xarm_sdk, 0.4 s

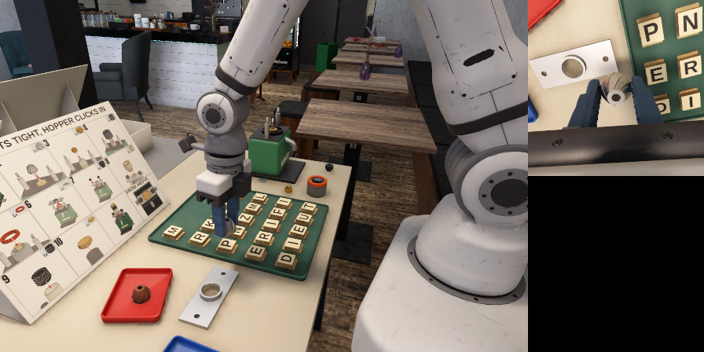R 449 106 117, 0 1 -100, 9 -100 -1, 32. Base. Camera 107 525 500, 47 -75 -46, -84 -54 2
arm.set_servo_cartesian([448.9, 106.1, 116.7, -179.5, -0.1, 4.9])
arm.set_gripper_position(250)
base.move(0.0, 0.0, 0.0)

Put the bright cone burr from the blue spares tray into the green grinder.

arm.set_servo_cartesian([485.8, 12.4, 143.7, -180.0, -0.6, -2.5])
arm.set_gripper_position(172)
base.move(0.2, 0.0, 0.0)
